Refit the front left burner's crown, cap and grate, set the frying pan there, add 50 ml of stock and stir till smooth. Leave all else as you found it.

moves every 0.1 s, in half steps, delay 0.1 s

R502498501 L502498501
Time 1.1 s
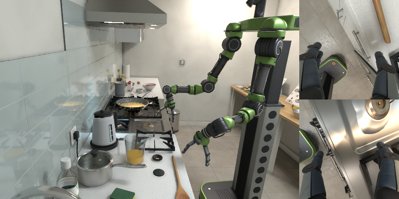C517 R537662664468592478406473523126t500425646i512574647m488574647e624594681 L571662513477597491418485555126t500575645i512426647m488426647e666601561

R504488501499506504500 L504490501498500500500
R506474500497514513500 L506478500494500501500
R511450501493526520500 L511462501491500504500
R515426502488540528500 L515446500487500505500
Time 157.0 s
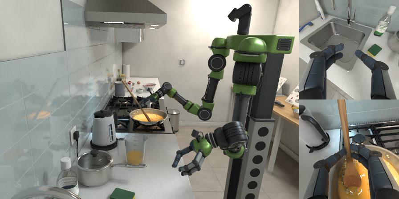C517 R489622623415553498498500600008t500485645i512510646m488511646e607631617 L532611414427550454452509587028t500523645i512478647m488478646e613630488

R531500649
R478500652
R437500644
R399498614
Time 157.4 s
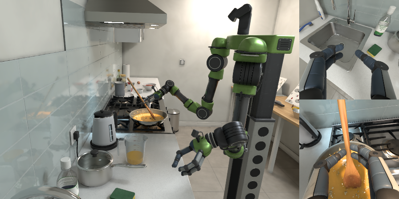C517 R491622648415553497497500600008t500485645i512510646m488511646e603630623 L532611414427550454452509587028t500523645i512478647m488478646e613630488

R374496575
R367496513
R382496455
R442496409
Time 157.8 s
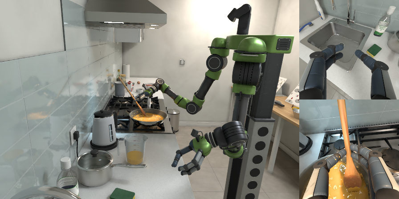C517 R471622654415553497497501600008t500485645i512510646m488511646e587624632 L532611414427550454452510587028t500523645i512478647m488478646e613630488

R513496387
R584496407
R629496445
R644498505
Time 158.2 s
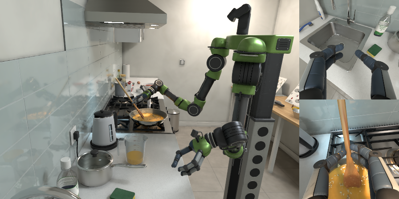C517 R478622639415553498498500600008t500485645i512510646m488511646e596628624 L532611414427550454452509587028t500523645i512478647m488478646e613630488

R631500554
R575500595
R511500611
R438500581
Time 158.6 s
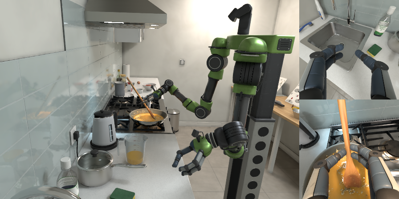C517 R493622650415553498497500600008t500485645i512510646m488511646e603630624 L532611414427550454452509587028t500523645i512478647m488478646e613630488

R391500533
R376498465
R388496415
R425494372
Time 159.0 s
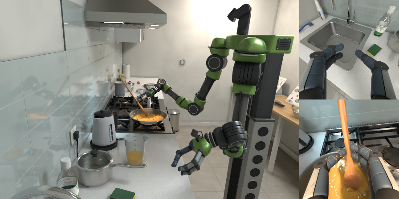C517 R477622652415553497497500600008t500485645i512510646m488511646e593627630 L532611414427550454452510587028t500523645i512478647m488478646e613630488

R465496352
R518498349
R555498365
R557498407
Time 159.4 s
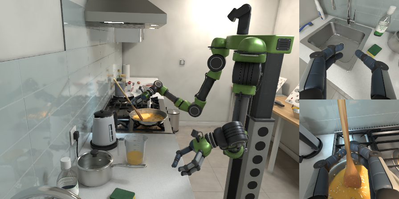C517 R471622630415553498498500600008t500485645i512510646m488511646e591627623 L532611414427550454452509587028t500523645i512478647m488478646e613630488

R537496451
hold
hold
hold
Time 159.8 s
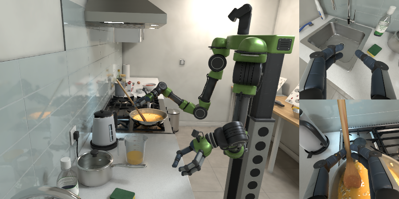C517 R477621621415553498498500600008t500485645i512510646m488511646e599629618 L532611414427550454452509587028t500523645i512478647m488478646e613630488

hold
hold
hold
R506498500
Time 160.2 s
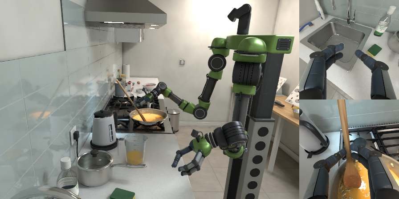C517 R477621621415553498497500600008t500485645i512510646m488511646e599629619 L532611414427550454452509587028t500523645i512478647m488478646e613630488

R504498501
hold
hold
hold
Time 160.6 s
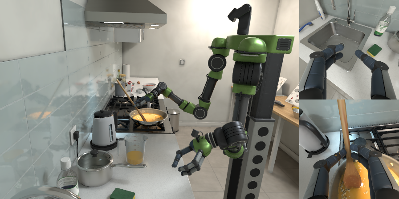C517 R478621621415553498497500600008t500485645i512510646m488511646e599629618 L532611414427550454452509587028t500523645i512478647m488478646e613630488

hold
hold
hold
R552498495
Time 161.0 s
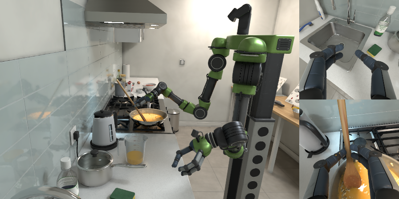C517 R478621621415553498497500600008t500485645i512510646m488511646e599629618 L532611414427550454452509587028t500523645i512478647m488478646e613630488

R600498498
R632500525500502500500
R631498564
R601498607
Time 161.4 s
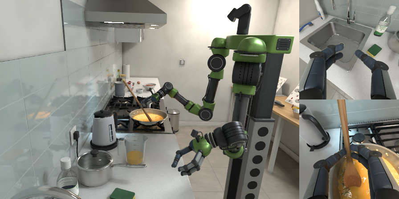C517 R492621622415553498498500600008t500485645i512510646m488511646e609631616 L532611414427550454452509587028t500523645i512478647m488478646e613630488

R561500635t500519492i500483492
R509500650
R463500649
R419498630
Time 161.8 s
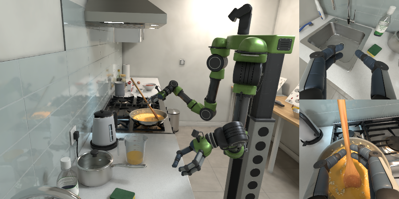C517 R500622643415553498498500600008t500485645i512510646m488511646e613631617 L532611414427550454452509587028t500523645i512478647m488478646e613630488

R387498600
R364496550
R354496503
R365496447
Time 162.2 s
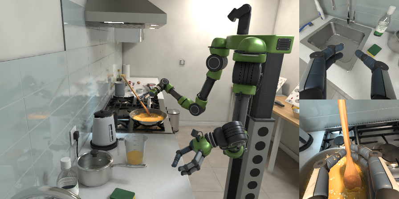C517 R479622657415553498498500600008t500485645i512510646m488511646e592626631 L532611414427550454452510587028t500523645i512478647m488478646e613630488

R385496403
R426496368
R468496349
R519496345
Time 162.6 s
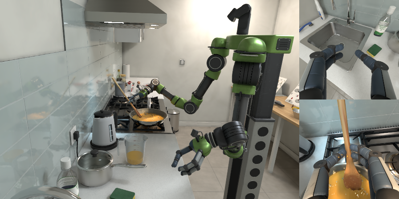C517 R464622643415553498498500600008t500485645i512510646m488511646e584624630 L532611414427550454452510587028t500523645i512478647m488478646e613630488

R561496355
R601498384
R629498422
R638500482
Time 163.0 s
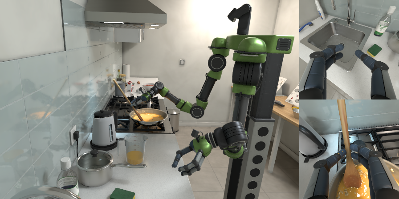C517 R474621621415553499499500600008t500485645i512510646m488511646e594628620 L532611414427550454452509587028t500523645i512478647m488478646e613630488

R627498538
R574500591
R511500619
R440500614
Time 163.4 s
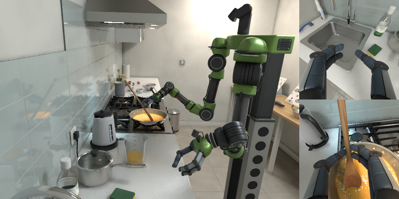C517 R492621626415553499498500600008t500485645i512510646m488511646e610631616 L532611414427550454452509587028t500523645i512478647m488478646e613630488

R390500587
R365498536
R362496485
R404496429
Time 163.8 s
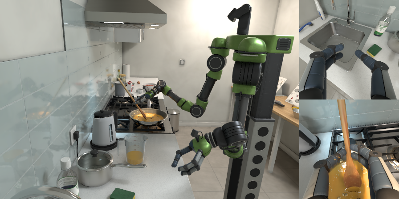C517 R472622638415553498498500600008t500485645i512510646m488511646e591627625 L532611414427550454452510587028t500523645i512478647m488478646e613630488

R460494397
R537496408
R598496449
R629498511
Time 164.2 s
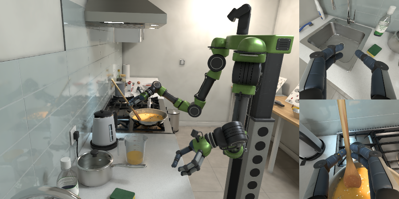C517 R469621625415553499498500600008t500485645i512510646m488511646e590627622 L532611414427550454452509587028t500523645i512478647m488478646e613630488

R630498565
R600500611
R561502637
R503502646
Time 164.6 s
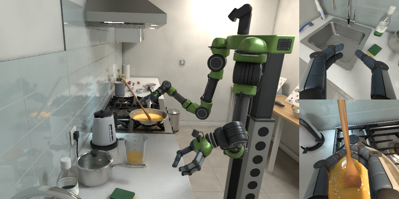C517 R489621638415553498498500600008t500485645i512510646m488511646e604630620 L532611414427550454452509587028t500523645i512478647m488478646e613630488

R454500637
R405498598
R376498548
R370496483
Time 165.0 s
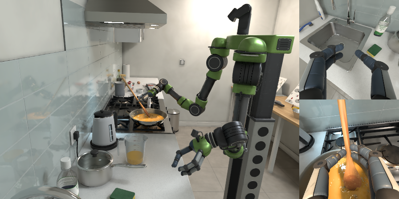C517 R480622655415553498498500600008t500485645i512510646m488511646e595627628 L532611414427550454452510587028t500523645i512478647m488478646e613630488

R383496426
R418496380
R459496354
R511496345
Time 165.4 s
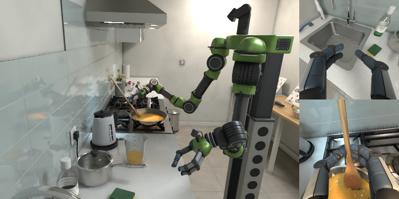C517 R462622644415553498498500600008t500485645i512510646m488511646e583623630 L532611414427550454452510587028t500523645i512478647m488478646e613630488

R554496353
R596498381
R618498413
R598498449
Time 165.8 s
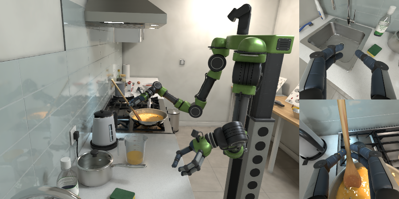C517 R473621620415553499499500600008t500485645i512510646m488511646e596629619 L532611414427550454452509587028t500523645i512478647m488478646e613630488

hold
hold
R504500499
hold
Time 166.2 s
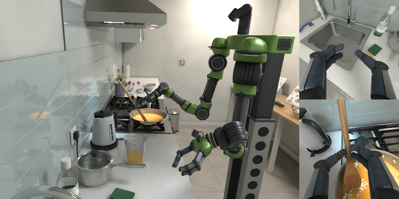C517 R480621616415553499498500600008t500485645i512510646m488511646e602630617 L532611414427550454452509587028t500523645i512478647m488478646e613630488

hold
hold
hold
hold
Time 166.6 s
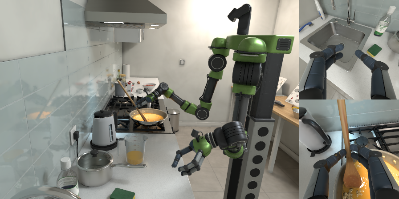C517 R480621616415553498498500600008t500485645i512510646m488511646e602630617 L532611414427550454452509587028t500523645i512478647m488478646e613630488

hold
hold
hold
hold
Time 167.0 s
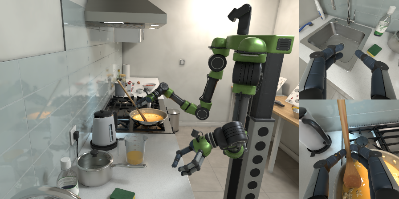C517 R480621616415553498498500600008t500485645i512510646m488511646e602630617 L532611414427550454452509587028t500523645i512478647m488478646e613630488

hold
hold
R506496515
R506494533
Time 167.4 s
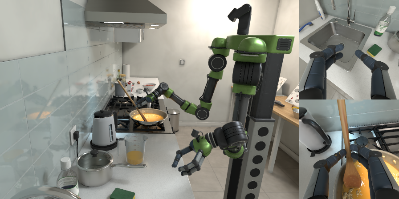C517 R480621617415553498498500600008t500485645i512510646m488511646e602630617 L532611414427550454452509587028t500523645i512478647m488478646e613630488

R510492555
R512490571
R512488581
R513486585500498500500
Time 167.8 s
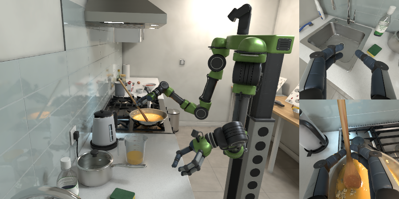C517 R481620625415553498498500600008t500485645i512510646m488511646e601630619 L532611414427550454452509587028t500523645i512478647m488478646e613630488

R511482578
R510478565
R506474542
R506472523
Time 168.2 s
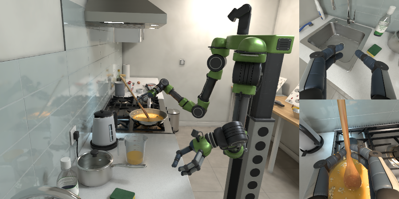C517 R483617638415553497497500600008t500485645i512510646m488511646e597629623 L532611414427550454452509587028t500523645i512478647m488478646e613630488

R504470507
R502470501t500519491m500486494
R502468500
R502464501
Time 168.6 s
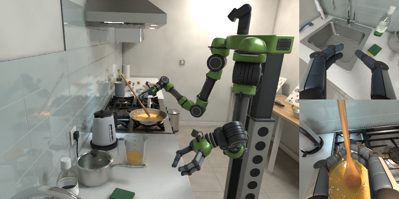C517 R483613639415553498497500600008t500485645i512510646m488511646e595628625 L532611414427550454452509587028t500523645i512478647m488478646e613630488

R502456501
R502450501
R502452500
R502458500
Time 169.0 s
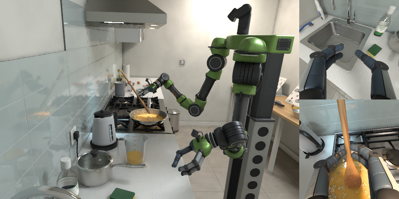C517 R483606639415553498497500600008t500485645i512510646m488511646e593627626 L532611414427550454452509587028t500523645i512478647m488478646e613630488

R502472500
R502484501
R502492501
hold
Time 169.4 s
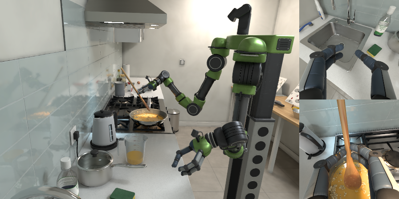C517 R483602639415553498497500600008t500485645i512510646m488511646e590626627 L532611414427550454452509587028t500523645i512478647m488478646e613630488

hold
hold
R511504477512494507500
R521512451524486515500
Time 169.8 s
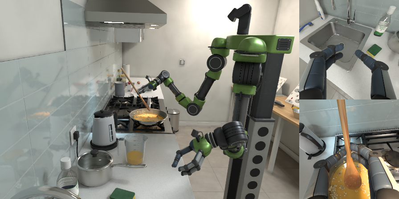C517 R483602639415553498497500600008t500485645i512510646m488511646e590626627 L532611414427550454452509587028t500523645i512478647m488478646e613630488

R532522416543476522500
R541530393554466528500
R548534377563460530500
R549534374565454531500
